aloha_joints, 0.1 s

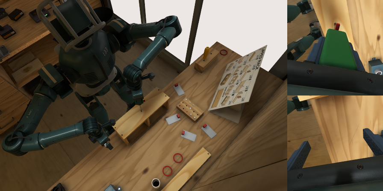R joints 98 59 -98 124 -87 87 -26, 371 -222 194, 0 0 -100, 100 0 0, 110. L joints 117 23 -97 107 -65 87 -38, 373 37 313, 1 0 -100, 87 -49 1, 42. Torso joints 441. Base. Camera 767 -203 1147, -40 28 -87, 68 73 -8
[2.049, 0.401, -1.691, 1.870, -1.140, 1.513, -0.655, 0.38, 1.706, 1.030, -1.706, 2.165, -1.524, 1.513, -0.446, 1.00, 0.441, 0.000, 0.000, 0.000]

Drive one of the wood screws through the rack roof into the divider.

[2.039, 0.404, -1.696, 1.877, -1.149, 1.502, -0.658, 0.29, 1.707, 1.029, -1.706, 2.163, -1.522, 1.513, -0.448, 1.00, 0.441, 0.000, 0.000, 0.000]
